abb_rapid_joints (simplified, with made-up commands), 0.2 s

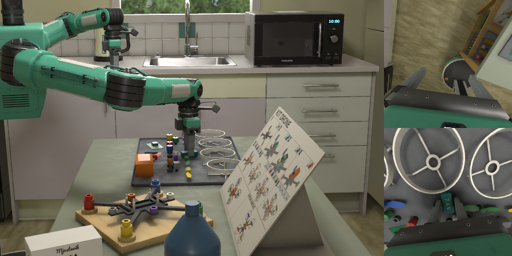R joints 81 48 -93 99 -98 82 50, 594 -262 812, 0 -1 -100, 4 -100 1, 32. L joints 107 65 -89 130 106 -98 66, 417 277 1023, 0 0 -100, 0 -100 0, 110. Torso joints 563. Base. Camera 158 -2013 1341, 24 94 -24, 97 -25 -1
T_ROB_R: MoveAbsJ [81.1,48.2,-92.9,99.1,-97.7,81.9,49.6], v10, fine, tool0;
T_ROB_R: g_MoveTo 31.9;
T_ROB_L: MoveAbsJ [107.3,65.1,-89.4,130.2,106.1,-97.5,66.3], v10, fine, tool0;
T_ROB_L: g_MoveTo 110.0;
Set_torso [562.8];
Set_base [0.0,0.0,0.0];

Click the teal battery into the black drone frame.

T_ROB_R: MoveAbsJ [81.2,48.2,-92.9,99.1,-97.6,82.0,49.0], v10, fine, tool0;
T_ROB_R: g_MoveTo 11.9;
Set_base [-0.1,0.2,0.0];
